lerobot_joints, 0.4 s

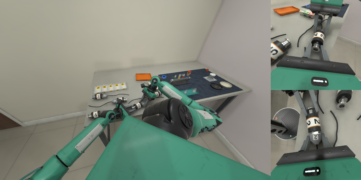R joints -48 37 60 121 -90 95 -69, 243 -543 823, 28 43 -86, 83 -55 0, 39. L joints 59 -21 -96 72 -85 27 -45, 296 -460 823, -34 -84 -42, -90 41 -11, 29. Torso joints 574. Camera 89 -81 1374, 33 -69 -65, -90 -43 0
{"right_j1.pos": -48.2, "right_j2.pos": 36.6, "right_j3.pos": 60.5, "right_j4.pos": 120.9, "right_j5.pos": -89.8, "right_j6.pos": 94.9, "right_j7.pos": -69.0, "right_grip.pos": 36, "left_j1.pos": 58.9, "left_j2.pos": -21.2, "left_j3.pos": -95.9, "left_j4.pos": 71.9, "left_j5.pos": -84.8, "left_j6.pos": 26.6, "left_j7.pos": -45.4, "left_grip.pos": 27, "t1.pos": 574.1}

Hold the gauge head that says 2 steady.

{"right_j1.pos": -49.1, "right_j2.pos": 36.4, "right_j3.pos": 62.4, "right_j4.pos": 119.1, "right_j5.pos": -89.6, "right_j6.pos": 95.9, "right_j7.pos": -71.1, "right_grip.pos": 0, "left_j1.pos": 59.3, "left_j2.pos": -20.4, "left_j3.pos": -95.9, "left_j4.pos": 72.5, "left_j5.pos": -85.1, "left_j6.pos": 26.4, "left_j7.pos": -44.6, "left_grip.pos": 1, "t1.pos": 574.2}
